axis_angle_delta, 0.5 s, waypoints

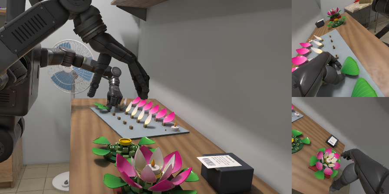R 329 -461 303, 0 0 -100, 100 0 0, 96, tips 15 -12 123, 21 106 124, 4 106 125, -13 107 122, -28 104 102. L 425 433 31, -25 -6 -97, -21 98 0, 5, tips 15 -32 125, 16 -61 126, 6 -44 68, -10 -40 60, -21 -40 54. Base. Camera 233 -1069 425, 26 94 -21, 97 -25 6

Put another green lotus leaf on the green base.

right position: 0.0 0.0 0.0
left position: 0.3 0.0 0.4; rotation: -0.07 -0.98 0.17 0.1; gripper: 0.0; thumb: 0.0 -1.4 -0.4; index: 0.2 1.2 -0.4; middle: 0.0 -0.1 -0.5; ring: 0.0 -0.3 -0.3; little: 0.0 -0.1 -0.2
